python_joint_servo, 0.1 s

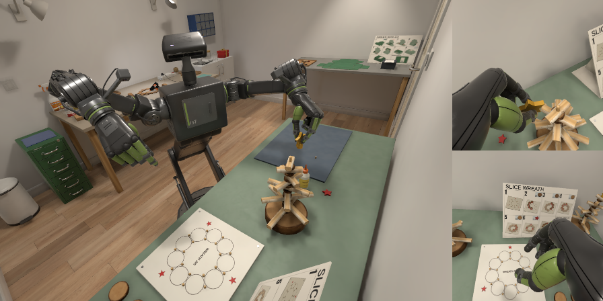R joints -20 130 29 87 139 -52 21, 521 -299 377, 1 43 -90, 100 -1 1, 18, tips 15 23 124, 15 70 125, 6 43 75, -10 40 66, -21 39 60. L joints 98 36 -70 88 67 -80 75, 608 129 319, 14 -39 -91, -96 -29 -3, 0, tips 15 -38 124, 17 -56 125, 7 -45 63, -10 -42 56, -22 -42 51. Torso joints 319. Base. Camera 1014 -321 671, -76 36 -55, 48 87 -9
right.servo_j([-0.341, 2.267, 0.504, 1.514, 2.424, -0.908, 0.359])
right.gripper.move(0.018)
right.move_thumb(0.015, 0.023, 0.124)
right.move_index(0.015, 0.070, 0.125)
right.move_middle(0.006, 0.043, 0.075)
right.move_ring(-0.010, 0.040, 0.066)
right.move_little(-0.021, 0.039, 0.060)
left.servo_j([1.718, 0.637, -1.224, 1.536, 1.178, -1.396, 1.309])
left.gripper.move(0.000)
left.move_thumb(0.015, -0.038, 0.124)
left.move_index(0.017, -0.056, 0.125)
left.move_middle(0.007, -0.045, 0.063)
left.move_ring(-0.010, -0.042, 0.056)
left.move_little(-0.022, -0.042, 0.051)
torso.move(0.319)
base.move(0.000, 0.000, 0.000)

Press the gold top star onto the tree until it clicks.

right.servo_j([-0.341, 2.266, 0.503, 1.516, 2.424, -0.907, 0.360])
right.move_thumb(0.015, 0.024, 0.124)
left.servo_j([1.735, 0.563, -1.233, 1.466, 1.160, -1.394, 1.313])
left.move_thumb(0.016, -0.048, 0.121)
left.move_index(0.018, -0.047, 0.122)
